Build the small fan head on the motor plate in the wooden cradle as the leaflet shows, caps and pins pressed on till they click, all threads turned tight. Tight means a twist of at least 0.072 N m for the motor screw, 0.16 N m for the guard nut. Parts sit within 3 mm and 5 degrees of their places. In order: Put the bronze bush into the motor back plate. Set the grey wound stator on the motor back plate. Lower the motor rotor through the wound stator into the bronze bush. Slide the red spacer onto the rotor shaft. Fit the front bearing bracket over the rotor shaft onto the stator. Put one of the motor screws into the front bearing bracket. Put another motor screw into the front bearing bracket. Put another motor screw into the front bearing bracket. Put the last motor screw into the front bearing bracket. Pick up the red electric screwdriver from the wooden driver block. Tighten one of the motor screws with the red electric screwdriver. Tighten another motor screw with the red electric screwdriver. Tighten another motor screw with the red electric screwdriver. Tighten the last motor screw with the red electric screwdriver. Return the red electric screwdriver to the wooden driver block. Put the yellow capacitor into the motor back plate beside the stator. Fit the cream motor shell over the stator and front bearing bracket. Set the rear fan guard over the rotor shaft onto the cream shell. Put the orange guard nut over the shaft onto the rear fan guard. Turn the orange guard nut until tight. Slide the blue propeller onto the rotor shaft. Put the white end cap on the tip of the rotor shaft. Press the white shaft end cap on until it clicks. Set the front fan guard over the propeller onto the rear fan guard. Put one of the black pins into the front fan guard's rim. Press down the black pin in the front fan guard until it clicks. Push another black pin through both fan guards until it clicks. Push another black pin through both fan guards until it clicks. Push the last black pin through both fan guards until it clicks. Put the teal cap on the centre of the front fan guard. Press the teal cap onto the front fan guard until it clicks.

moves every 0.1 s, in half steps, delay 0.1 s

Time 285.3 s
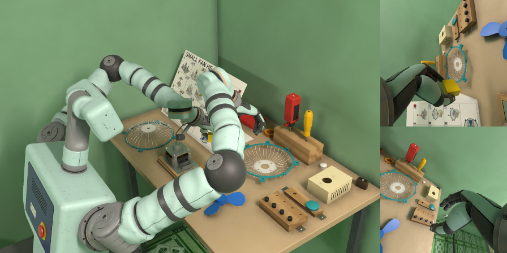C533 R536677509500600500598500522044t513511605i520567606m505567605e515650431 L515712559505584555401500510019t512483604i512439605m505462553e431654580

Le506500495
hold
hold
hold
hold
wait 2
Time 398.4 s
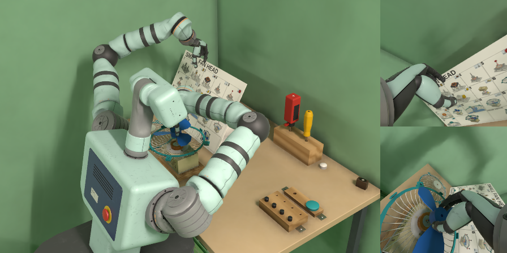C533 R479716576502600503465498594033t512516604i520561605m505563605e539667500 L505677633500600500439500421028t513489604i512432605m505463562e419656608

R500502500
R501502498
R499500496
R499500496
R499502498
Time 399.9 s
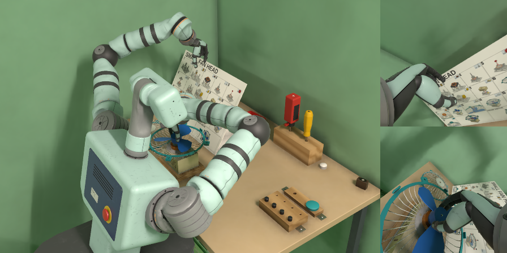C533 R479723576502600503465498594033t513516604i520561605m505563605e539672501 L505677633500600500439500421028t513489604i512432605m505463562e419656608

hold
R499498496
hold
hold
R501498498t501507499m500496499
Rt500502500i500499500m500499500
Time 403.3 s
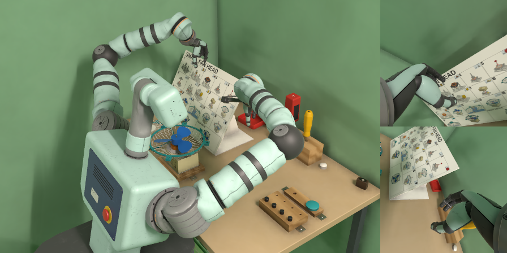C533 R553703569501600500538499593039t513514605i520565605m505565605e556662473 L505676633500600500439500421028t513489604i512432605m505463562e419656608

R619478487501536498500e499500504
R619478485501536498500e498506514
R615480486501534498500
R608488488500532500500
R595500490501528498500
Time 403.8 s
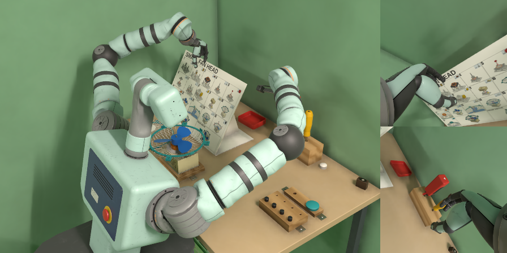C533 R585698566500600500566500575039t513514605i520565605m505565605e556664476 L505677633500600500439500421028t513489604i512432605m505463562e419656608

R578516492501524498500
R563542491501520498500
R550568492501516498500
R545590495501514498500
R543604494501512498500
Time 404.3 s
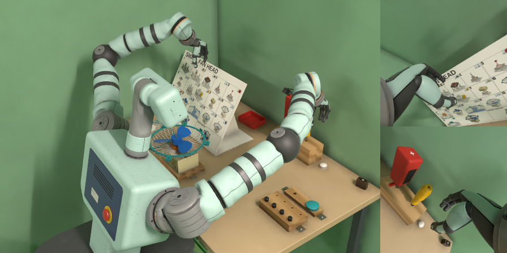C533 R605709564499600500580501560039t513514605i520565605m505565605e556674482 L505676633500600500439500421028t513489604i512432605m505463562e419656608

R535606494501510498500
R524600495501508498500e497556524
R514590496501506498500
R503580497
R497562495
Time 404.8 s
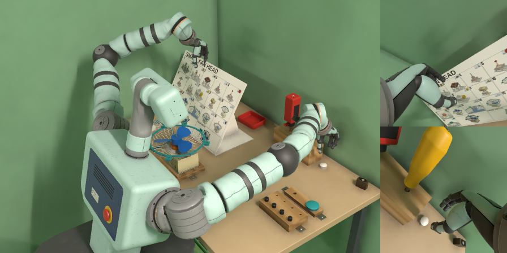C533 R613737563500600500584500554039t513514605i520565605m505565605e557688486 L505676633500600500439500421028t513489604i512432605m505463562e419656608

R497540495
R497518497
hold
hold
R497496495
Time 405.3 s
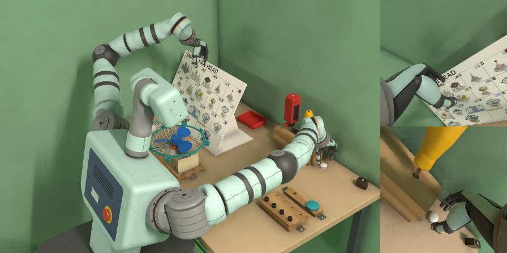C533 R613745563500600500584500554039t513514605i520565605m505565605e557691486 L505676633500600500439500421028t513489604i512432605m505463562e419656608

hold
hold
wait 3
R493496494
hold
hold
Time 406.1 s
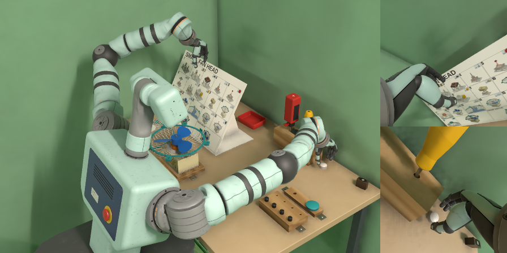C533 R613745563500600500584500554039t513514605i520565605m505565605e557691485 L505677633500600500439500421028t513489604i512432605m505463562e419656608

hold
R497510495
R497522495
R497522497
R497518497
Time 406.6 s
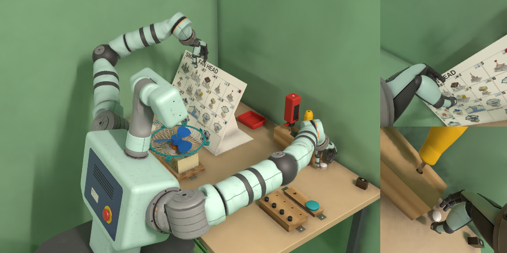C533 R613749563500600500584500554039t513514605i520565605m505565605e557693486 L505677633500600500439500421028t513489604i512432605m505463562e419656608

R495510494
hold
hold
hold
Rt500506500i500495500m500494500
Rt500512500i500489500m500489500
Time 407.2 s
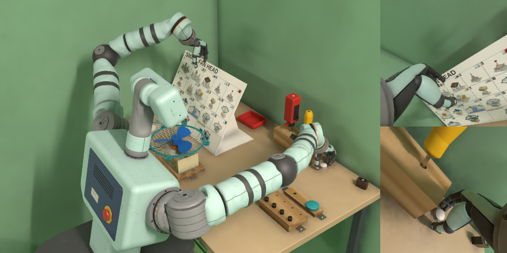C533 R613751563500600500584500554039t513514605i520565605m505565605e557694486 L505676633500600500439500421028t513489604i512432605m505463562e419656608

Rt500513500i500488500m500488500
Rt500508500i500491500
Rt500505498i500499499m500498498
Rt501513495i499497498m500496497
Rt502520493i499494497m500493496
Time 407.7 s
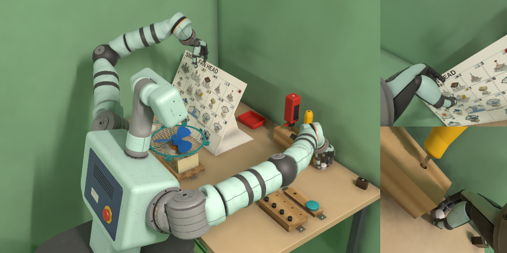C533 R613751563500600500584500554021t513522605i520556605m505556605e557694486 L505677633500600500439500421028t513489604i512432605m505463562e419656608

Rt502518494i499492498
Rt501516495i499490498m500491497
Rt501509498i499493499m500494499
hold
Rt501510497
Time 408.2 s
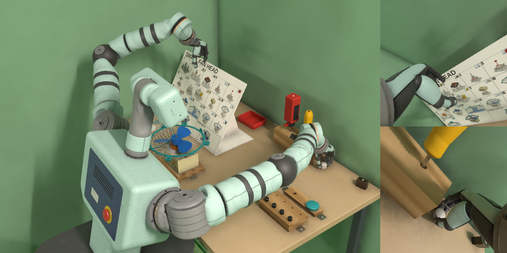C533 R613751563500600500584500554018t513525604i521556605m506555605e557694486 L505677633500600500439500421028t513489604i512432605m505463562e419656608

Rt501511497
hold
hold
R497474495
R497446495
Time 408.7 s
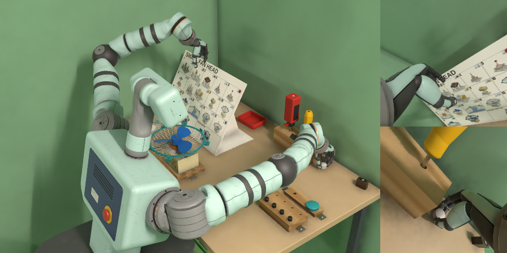C533 R613749563500600500584500554019t513524604i520556605m506555605e557693485 L505677633500600500439500421028t513489604i512432605m505463562e419656608

R497418495
R495394496502498501500e496450501
R482384497502494501500e497440497
R470382497500492500500
R456388500499490502500t501512496
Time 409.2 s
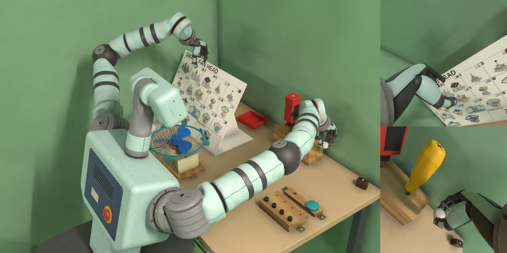C533 R610722563501600501582499557019t513524604i520556605m506555605e557678482 L505676633500600500439500421028t513489604i512432605m505463562e419656608

R448398501499488502500t501514496i498493498m499494497
R435418502500486500500t502516495i498492497m499493497
R422444504500484500500t502516495i498491497
R407470506499472502500e500472477
R394490506499460502500
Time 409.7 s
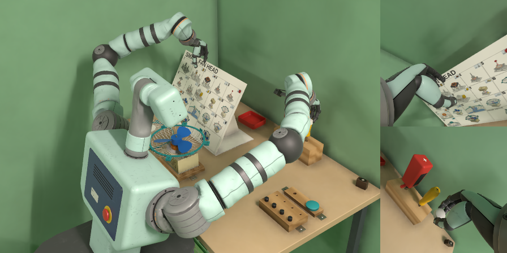C533 R590703565501600501571499570018t513525604i519556605m505554605e557666476 L505677633500600500439500421028t513489604i512432605m505463562e419656608

R385502508499458502500
R381508509499462502500
R379510508499464502500
R378508510499464502500
R380510511499462504500
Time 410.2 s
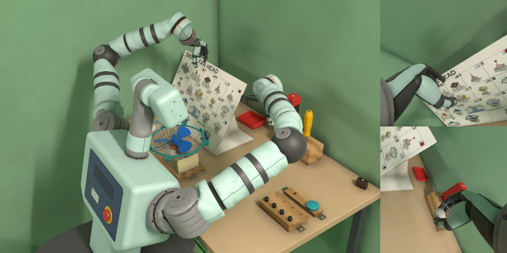C533 R558706568501600500542499591018t513525604i519556605m505554605e557663473 L505676633500600500439500421028t513489604i512432605m505463562e419656608

R380512511499462504500
R378512510499464502500
R379510508501464502500e484502533
R379508508499462502500
R378508510499462502500t500516495
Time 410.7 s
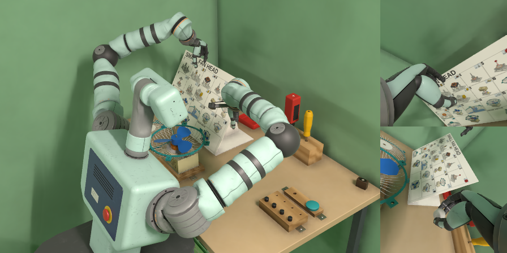C533 R525709572501600500508500600018t513525604i519556605m505554605e553663480 L505676633500600500439500421028t513489604i512432605m505463562e419656608

R380512511501464502500
R383510509501464502500
R381508509499464502500
R383508507500464500500
R400508506502468501500
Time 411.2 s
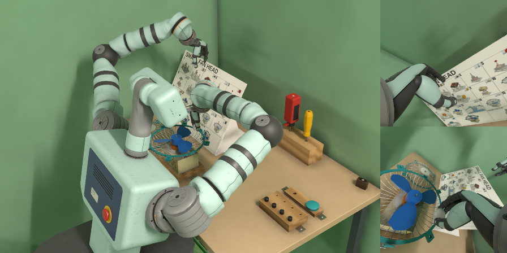C533 R493712575501600499474501596018t512525604i519556605m505554605e544666494 L505677633500600500439500421028t513489604i512432605m505463562e419656608

R422508504501474502500
R449514502499484502500
R475520499t501510497i500494498m501496498
R490514497
R497502497502500501500
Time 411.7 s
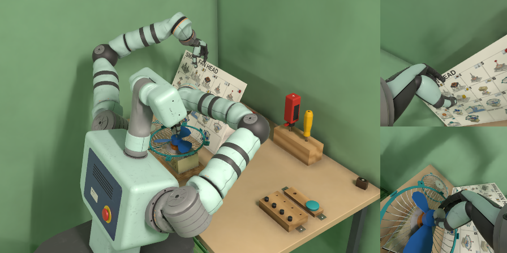C533 R480717576500600499462501592018t512525604i520556605m505555605e539670500 L505677633500600500439500421028t513489604i512432605m505463562e419656608

Ri499494499m500495499
hold
hold
hold
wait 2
Rt502510497
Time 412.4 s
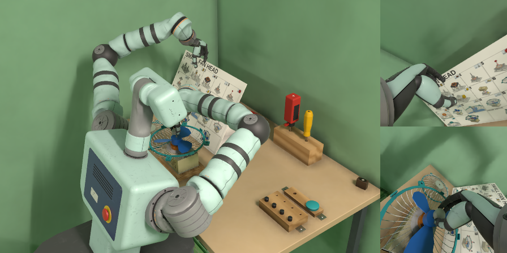C533 R480716576500600500462500592018t512525604i520556605m506555605e539670500 L505677633500600500439500421028t513489604i512432605m505463562e419656608

R501498498
R502498499
hold
hold
hold
R499498498501500502500
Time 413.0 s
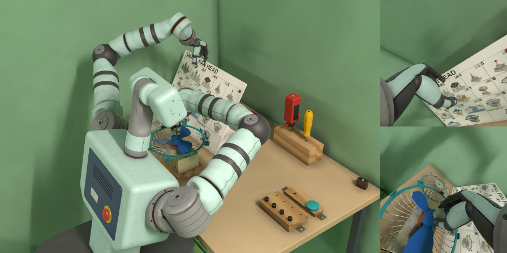C533 R481717576500600500462500592018t513524604i520556605m506555605e539670500 L505677633500600500439500421028t513489604i512432605m505463562e419656608

R501498496502500507500
R504496495503500509500
R503496497503500509500
R501498496502500507500
R501498496502500507500
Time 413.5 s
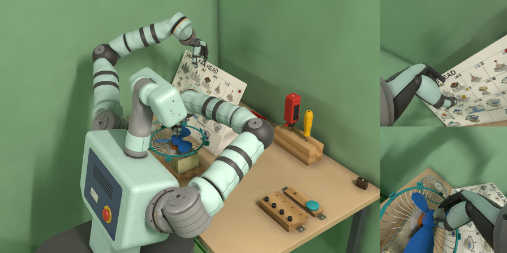C533 R481717576493600502462496592018t513524604i520556605m506555605e542672499 L505677633500600500439500421028t513489604i512432605m505463562e419656608

hold
hold
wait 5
R497500497
R497504497
R497506497
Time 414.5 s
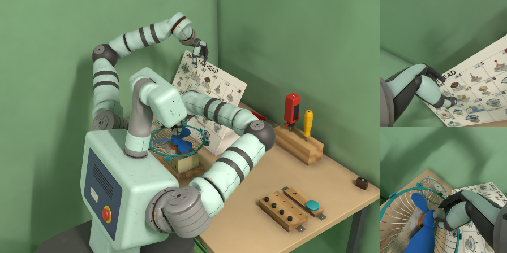C533 R481717576491600502462494592018t513524604i520556605m506555605e543674498 L505677633500600500439500421028t513489604i512432605m505463562e419656608

R499506498
R501506496
R499504496
R499502498
R499502498t502510498m499495498
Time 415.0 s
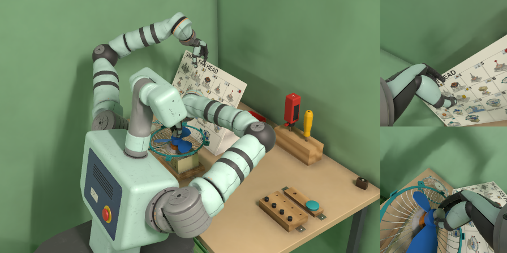C533 R481719576491600502462494592018t513524604i520556605m506555605e543675499 L505677633500600500439500421028t513489604i512432605m505463562e419656608

hold
R499500496
R499500496
hold
R499498498
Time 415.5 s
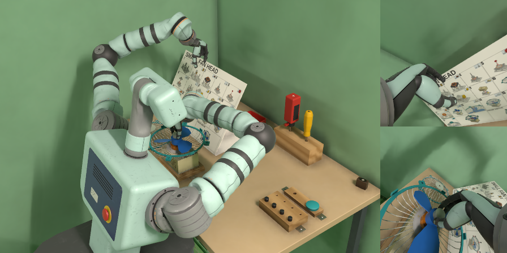C533 R481720576491600502462494592018t514524604i520556605m505554605e543676499 L505677633500600500439500421028t513489604i512432605m505463562e419656608

hold
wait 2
R499500498
R499506498
R499510498
R499512498t501512496i499492497
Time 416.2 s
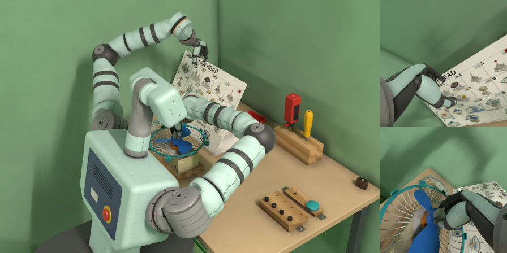C533 R481721576491600503462494592018t514525604i520556605m505554605e543676499 L505676632500600500439500421028t513489604i512432605m505463562e419656608

Rt501514496i499491497m500495498
R499510498t501516495i499490497m500494498
hold
hold
R498508499
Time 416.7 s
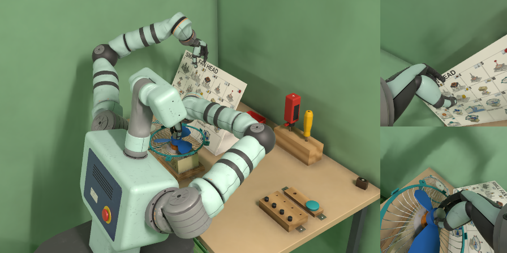C533 R481721576491600502462494592017t513525604i520556605m505554604e543676499 L505677633500600500439500421028t513489604i512432605m505463562e419656608

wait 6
R499500498t501519494i498489497m500493498
Rt501518494i498490497m500493497
Rt501506498i499496499m500497499
Rt501499500i500501500m500501500
Rt500498500
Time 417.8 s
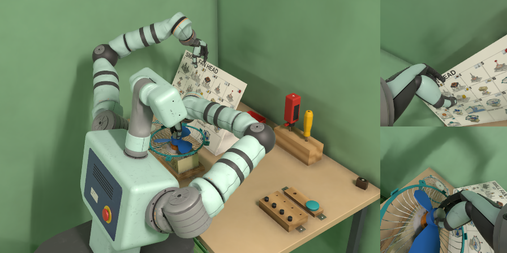C533 R480721576491600502462494592018t513524604i520556605m504554604e543676499 L505677633500600500439500421028t513489604i512432605m505463562e419656608

Rt500498500i500502500m500502500
Rt500498500i500502500m500503500
Rt500493500i500506500m500507500
Rt500491500m500509500
Rt500490501m501509501
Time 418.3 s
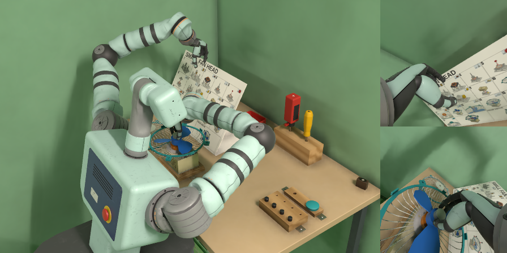C533 R480721576491600502462494592027t513520604i520561605m504559604e543676499 L505676633500600500439500421028t513489604i512432605m505463562e419656608

Rt500494501m501504501
Rt500499501m501500501
hold
Rt500502500m500499500
R501498498
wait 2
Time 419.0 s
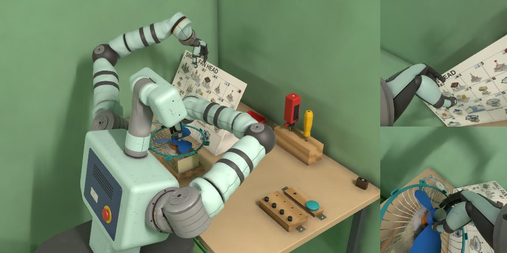C533 R481722576491600502462494592036t513515605i520563605m505564605e543677499 L505676633500600500439500421028t513489604i512432605m505463562e419656608

hold
R499484496
R499472496
R499470498499500498500
R497474497497500495500
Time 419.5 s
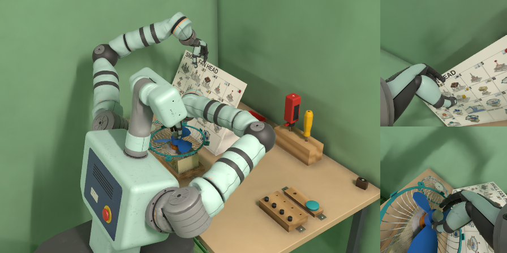C533 R481717576491600502462495592036t513515605i520563605m505564605e543674499 L505676633500600500439500421028t513489604i512432605m505463562e419656608

R497482497497500489500
R497490497496500484500
R497496497497500489500
R497498497
hold
